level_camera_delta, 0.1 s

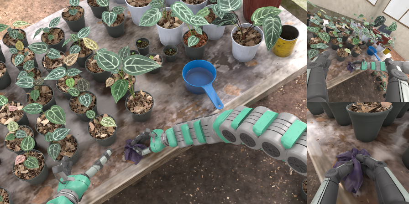R -166 1332 647, -82 57 11, 13 0 99, 0, tips 0 -8 146, 12 3 147, -12 4 146. L -268 985 444, 16 39 91, 92 -39 1, 126, tips 0 75 145, 12 -74 147, -12 -74 147. Camera 1355, -6 84 54, 100 7 0

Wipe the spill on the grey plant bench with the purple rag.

R525504527500500500500t500530481i500475485m500478488 L500500500
